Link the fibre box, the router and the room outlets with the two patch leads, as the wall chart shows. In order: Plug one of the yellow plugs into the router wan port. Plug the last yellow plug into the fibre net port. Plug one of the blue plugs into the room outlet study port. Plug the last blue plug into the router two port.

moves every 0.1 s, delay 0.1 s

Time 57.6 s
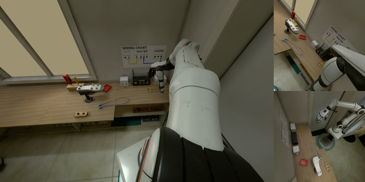C544 R527602376500600501458499591136t521485675i530648677m506649678r482650673l460647646e509536252

hold
Ri499500500m500498500
Ri497500500m500473498r500485502l500497502
Ri494500500m501437479r501441491l502469509
Ri493500499m502424446r502417458l509424494
Rm503446440r503431425l510415454
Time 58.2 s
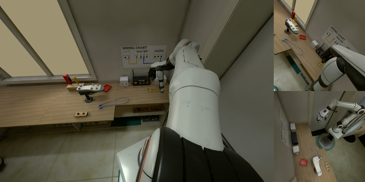C544 R527602376500600500458499591117t521484675i525648677m506599665r483606670l462625654e509536252

Rm502478458r502470436l506447436
Rm501495484l501487453
Rm500499491r501500492l500501479
Rm500500494r501500497
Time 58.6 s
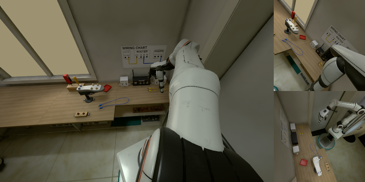C544 R527602376500600501458499591097t521484675i522643678m509562610r485557596l469555589e509536252

R500502500l501501496
R500506500l501501498e500506500
R500512500e500513500
R500517500e500519500
